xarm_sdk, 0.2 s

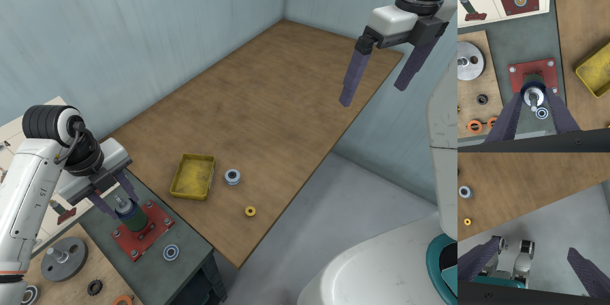R 410 -161 317, 0 0 -100, 0 -100 0, 128. L 432 427 152, 0 0 -100, 50 -87 0, 46. Base. Camera 95 249 658, 61 -16 -78, -31 -95 -6
right.set_servo_cartesian([409.6, -161.0, 316.5, -179.9, 0.0, 0.0])
right.set_gripper_position(850)
left.set_servo_cartesian([431.6, 427.1, 151.5, 180.0, -0.1, 29.9])
left.set_gripper_position(303)
base.move(0.0, 0.0, 0.0)

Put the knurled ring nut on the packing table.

left.set_servo_cartesian([431.7, 427.4, 151.6, 180.0, -0.1, 29.9])
left.set_gripper_position(37)
base.move(-0.1, 0.0, 0.0)
